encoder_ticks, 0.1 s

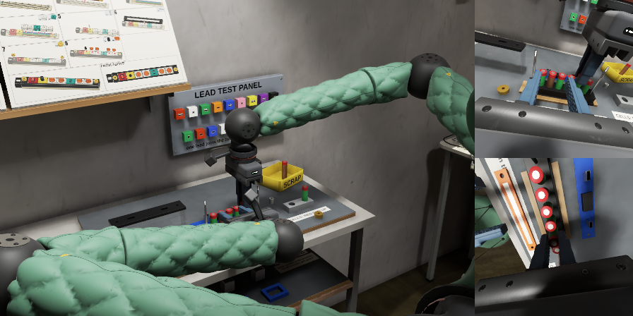R joints 110 33 -107 105 -75 79 -10, 742 -53 88, 0 1 -100, 98 -19 0, 16. L joints 98 37 -110 137 3 -86 -76, 690 25 106, 97 -18 -17, -18 -98 0, 41. Torso joints 476. Camera -71 626 656, 72 -58 -39, -64 -77 -3
3304,2418,827,3246,1192,2948,1932,16,3168,2472,799,3603,2079,1065,1186,41,476

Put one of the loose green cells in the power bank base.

3300,2417,826,3246,1189,2945,1933,12,3168,2472,799,3603,2079,1065,1186,41,476
